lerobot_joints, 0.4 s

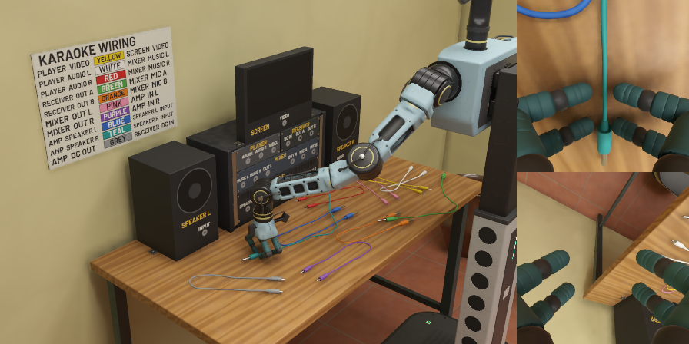R joints 72 121 -99 120 98 -49 -128, 289 -486 190, 27 15 -95, -50 87 0, 58, tips 19 -37 119, 19 37 119, -19 37 119, -19 -36 119. L joints 15 42 5 46 41 -74 -49, 382 587 -8, 0 -1 -100, -96 29 0, 16, tips 19 16 109, 19 -16 109, -19 -16 109, -19 16 109. Torso joints 815. Base. Camera -682 1811 1015, 60 -68 -41, -75 -66 -1
{"right_j1.pos": 71.6, "right_j2.pos": 120.8, "right_j3.pos": -98.9, "right_j4.pos": 119.7, "right_j5.pos": 97.8, "right_j6.pos": -49.0, "right_j7.pos": -127.7, "right_grip.pos": 52, "right_thumb_x.pos": 18.6, "right_thumb_y.pos": -36.9, "right_thumb_z.pos": 119.1, "right_index_x.pos": 18.6, "right_index_y.pos": 36.9, "right_index_z.pos": 119.2, "right_middle_x.pos": -18.6, "right_middle_y.pos": 36.9, "right_middle_z.pos": 118.8, "right_ring_x.pos": -18.6, "right_ring_y.pos": -36.5, "right_ring_z.pos": 119.5, "left_j1.pos": 15.1, "left_j2.pos": 42.2, "left_j3.pos": 4.9, "left_j4.pos": 45.6, "left_j5.pos": 40.9, "left_j6.pos": -74.3, "left_j7.pos": -49.3, "left_grip.pos": 14, "left_thumb_x.pos": 18.6, "left_thumb_y.pos": 15.8, "left_thumb_z.pos": 109.1, "left_index_x.pos": 18.6, "left_index_y.pos": -16.3, "left_index_z.pos": 109.1, "left_middle_x.pos": -18.6, "left_middle_y.pos": -15.9, "left_middle_z.pos": 108.8, "left_ring_x.pos": -18.6, "left_ring_y.pos": 16.2, "left_ring_z.pos": 108.8, "t1.pos": 815.2, "forward.pos": 0.0, "left.pos": 0.0, "turn_left.pos": 0.0}

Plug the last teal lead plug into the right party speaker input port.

{"right_j1.pos": 71.6, "right_j2.pos": 120.8, "right_j3.pos": -98.6, "right_j4.pos": 119.9, "right_j5.pos": 97.6, "right_j6.pos": -49.2, "right_j7.pos": -127.2, "right_grip.pos": 51, "right_thumb_x.pos": 18.6, "right_thumb_y.pos": -36.7, "right_thumb_z.pos": 119.1, "right_index_x.pos": 18.6, "right_index_y.pos": 36.7, "right_index_z.pos": 119.1, "right_middle_x.pos": -18.6, "right_middle_y.pos": 36.9, "right_middle_z.pos": 118.7, "right_ring_x.pos": -18.6, "right_ring_y.pos": -36.3, "right_ring_z.pos": 119.5, "left_j1.pos": 17.0, "left_j2.pos": 41.5, "left_j3.pos": 4.0, "left_j4.pos": 42.1, "left_j5.pos": 40.4, "left_j6.pos": -72.6, "left_j7.pos": -50.5, "left_grip.pos": 2, "left_thumb_x.pos": 18.6, "left_thumb_y.pos": 8.1, "left_thumb_z.pos": 109.4, "left_index_x.pos": 18.6, "left_index_y.pos": -9.4, "left_index_z.pos": 109.4, "left_middle_x.pos": -18.6, "left_middle_y.pos": -9.0, "left_middle_z.pos": 109.2, "left_ring_x.pos": -18.6, "left_ring_y.pos": 9.3, "left_ring_z.pos": 109.1, "t1.pos": 814.5, "forward.pos": 0.0, "left.pos": 0.2, "turn_left.pos": 0.0}
